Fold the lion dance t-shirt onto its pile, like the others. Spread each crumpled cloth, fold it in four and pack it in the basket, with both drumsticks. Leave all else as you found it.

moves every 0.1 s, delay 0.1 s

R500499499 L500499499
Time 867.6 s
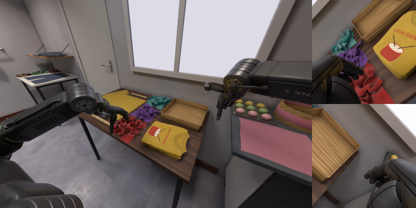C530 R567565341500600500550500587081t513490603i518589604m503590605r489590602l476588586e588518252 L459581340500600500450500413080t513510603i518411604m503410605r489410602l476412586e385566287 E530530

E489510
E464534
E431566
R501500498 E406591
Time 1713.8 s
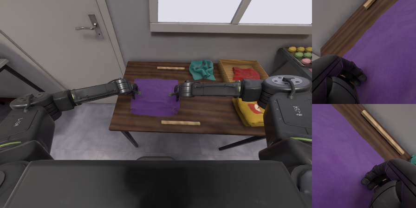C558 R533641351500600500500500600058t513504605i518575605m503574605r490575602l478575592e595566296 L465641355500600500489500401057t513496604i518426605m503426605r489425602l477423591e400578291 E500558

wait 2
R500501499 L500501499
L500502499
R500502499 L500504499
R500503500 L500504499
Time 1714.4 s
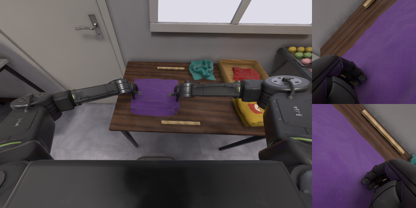C558 R533642351500600500500500600058t513504605i518575605m503574605r490575602l478575592e595566296 L465642355500600500490500401057t513496604i518426605m503426605r489425602l477423591e400579291 E500558

R500503500 L500504499
R500503499 L501504499
R500503499 L501505499
R500504499 L500504499500500500500
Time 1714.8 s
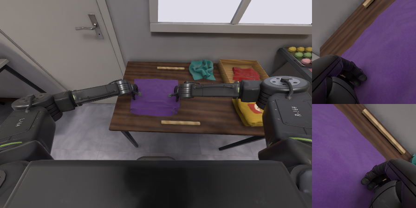C558 R533643351500600500500500600058t513504605i518575605m503574605r490575602l478575592e595567296 L465643355500600500490500401057t513496604i518426605m503426605r489425602l477423591e401579291 E500558

R500504500 Lm501499501
Rt500500499 L500503499
Rt500500499
R500504499 Lt499500500
Rm500501501 Li500499500m501498501
hold
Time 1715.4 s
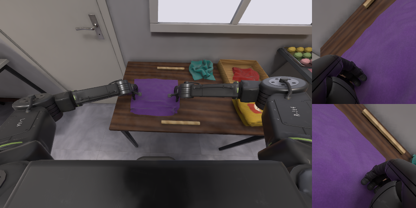C558 R533643351500600501500499600058t512503604i518574605m503574604r490575602l478575592e595567297 L465643355500600501490501401057t513496604i518426605m503426605r489425602l477423591e401580291 E500558

hold
R500503499500500500500t500508500i500494500m500494501r500494500l499495500 Lt500494500i500506500m500505501r500505500l500505501
Rt500513501i500488501m500489501r500489500l499490500 L501503499500500500500t500488500i500511500m500511500r500511500l500511501
R500504499501500501500t500514500i500487500m500488500r500488500l499490500 Lt500487500i500512500m500512500r500512500l500512500
R501504498t501513500i500488500m500488500r500488500 Lt500488500i500512500m500512500r500512500l500509499
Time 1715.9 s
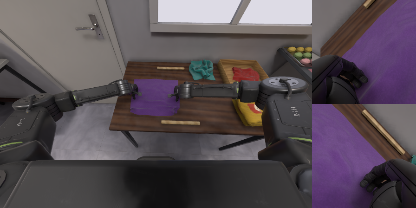C558 R533643352500600501500499600046t512509604i518567606m503568605r490567602l477566593e595567297 L465643355500600501490501401046t512491604i518432605m503432605r489433602l477432592e401580291 E500558

R501504499t501511500i500488500m500488500r500489500l500494499 L500504499t500489500i500512500m500512500r500511500l500509499
R501503500t501511500i500494500m500495500r500495500 Lt501490500i500506500m500505500r500506500l500505500
Rt501510500i500495500m500495500r500496500 L500504500t501491500i500506500m500505500r500504500l500505500
Rt501510498i500493498m500497499r500493500l500493500 Lt501496500m500503500
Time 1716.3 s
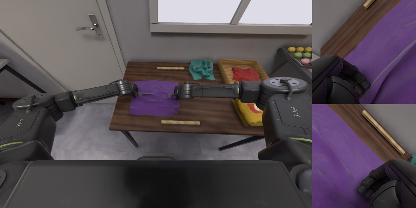C558 R533643351500600501500499600026t512518605i518556606m503556605r490556602l477559592e595567297 L465643355500600501490501401025t512481605i518443606m503443605r489444602l477442592e401580292 E500558

Rt502520494i499486496m501493498r500492500l500491500 L500503500t501494500
R500502500t503527490i499483494m501491497r500492500l500491500 Lt501492499i500504499r500505500l500505500
Rt502519493i499489496l500494500 Lt502482495i500510497m500504499r500506500l500506500
R500501499t501510497i500493498m500496500r500496500l500496500 Lt503477492i499512496m500506498r500506500l500506500
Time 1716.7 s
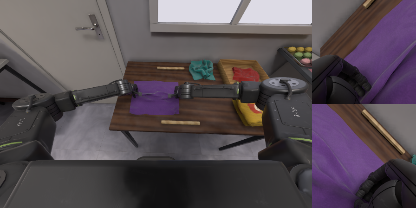C558 R533643351500600501500499600001t513533601i517545603m504549603r490548602l477550592e595568296 L465642355500600500490500401017t512477605i518448605m504446605r489448603l477446592e401580291 E500558

R500502499t501505499i500495499l500497500 Lt502486495i500508498m500504499r500504500l500504500
Rt500501500i500496499m500498500r500497500l500497500 Lt500496499i500503499m500501500l500503500
Rt500500501i500497500r500497500l500496500 L500502498t499502501i500501500r500502500
Rt500498501m500499501r500497500 L500503499t499503502i500500501m500499501l500502500
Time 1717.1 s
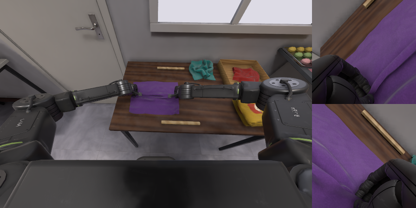C558 R533643351500600502500498600001t513532602i518544604m504547604r490544602l477546592e595568296 L465643355500600501490501401001t514466602i518453604m504451604r489453603l477451592e401580291 E500558

R500503499t500497501i500499501 Lt499503501r500502500
Rr500498500l500498500 Lt500503501
Rt500497501 L500504499m500500501r500502500l500502500
Lt500503501
Rt500497501 Li500499501m500499501
R500503498i500501501r500499500
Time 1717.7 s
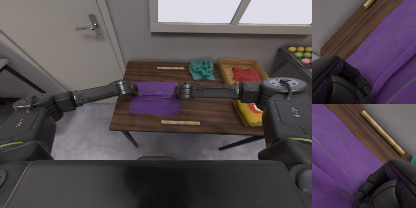C558 R533643352499600502500498600002t513530603i518543604m504546604r490541602l476542592e595568296 L465643356500600501490501401004t513469603i517454604m504452604r489456603l477455592e401580291 E500558

Li500498501
hold
Lr500501500
Rm500499501l500499500
R500504499499500499500
Rr500499500 Lt500503501
hold
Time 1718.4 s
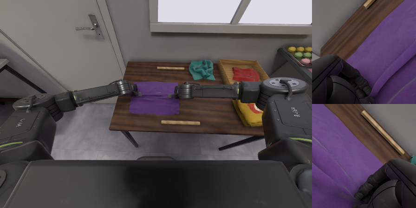C558 R533643351500600502500498600003t513528604i517543605m504545605r490540603l476541592e595568296 L465643356500600501490501401004t513470603i517454605m504451604r489457603l477455592e401580291 E500558

hold
R501503498t500503500i500498500m500499500 L500503498t500498500i500501500m500501500
R501502498t501510498i500495498m500498499 L500502498t501492498i500504499m500502500
R501501498t502517494i499491496m500496498r500499500l500499500 Lt501485494i500508497m500504498
Rt502518494i499490496m500495498 Lt502484494i500508497m500504499r500501500l500501500
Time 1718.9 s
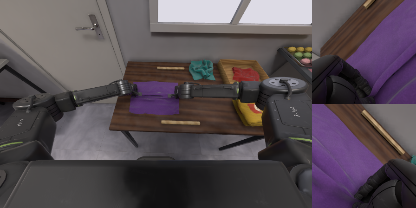C558 R533643351500600502500498600001t513530604i518542605m504544605r490540603l476541592e595568296 L465643355500600501490501401002t513468603i517455605m504452604r489457603l477455592e401580291 E500558

Li499509497m500504499l500502500
Rm500494498
Rt502518493i499488495m500493497 Lt501485494m500504499r500501500
Li500510496r500502500l500501500
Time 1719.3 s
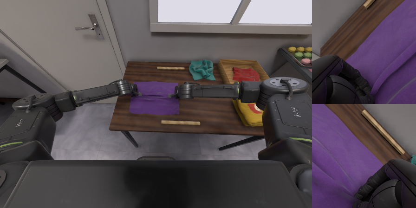C558 R533643351500600501500499600000t513531604i517543606m503544605r490539603l476540592e595567296 L465643355500600501490501401000t513467603i517455605m503455604r489458603l477456592e401580291 E500558

Lt502484493l500501500
Ri501487495
Ll500501500
hold
Rt503519493
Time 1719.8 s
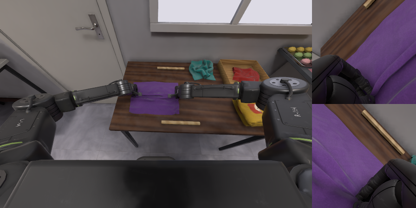C558 R533643351500600501500499600000t512530604i516542605m503543605r490539603l476540592e595567296 L465643355500600501490501401000t514467603i519455605m503455605r489460603l477458592e401580291 E500558

R500499499m501493497 L500499499i498510496
R500495499 L500495499
R500489499 L500489499
R500483499t503520492 L500483499m500504498
R500478499 L500478498
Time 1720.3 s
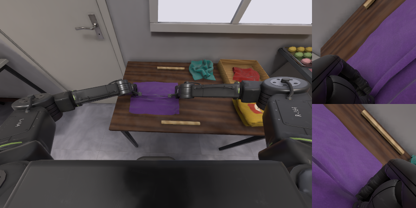C558 R533642351500600501500499600000t512530604i516543605m503543605r490539603l476540592e595567296 L465642355500600501490501401000t513467603i517455605m503455604r489460603l477458592e401579290 E500558

R500476499 L500476498
R500475500 L501476499i500511496
R499476499 L501476499
R499478499 L501478500
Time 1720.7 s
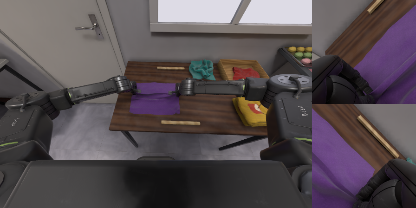C558 R533635351500600501500499600000t512530604i516543605m503543605r490539603l476540592e597564295 L465635355500600501490501401000t513466603i517455605m503456604r489460603l477458592e399577291 E500558

R500481499e501489501 L500481499t501483493
R500486499e501490501 L500486499r500501500l500501500
hold
hold
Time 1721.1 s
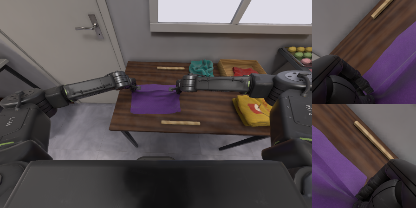C558 R533629351500600501500499600000t512530604i516543605m503543605r490539603l476540592e598560295 L465629355500600501490501401000t514466603i518455605m503456604r489460603l477458592e398574291 E500558

hold
hold
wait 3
R500493499500501500500 L500494499500502500500
R500486499 L500488499500503500500
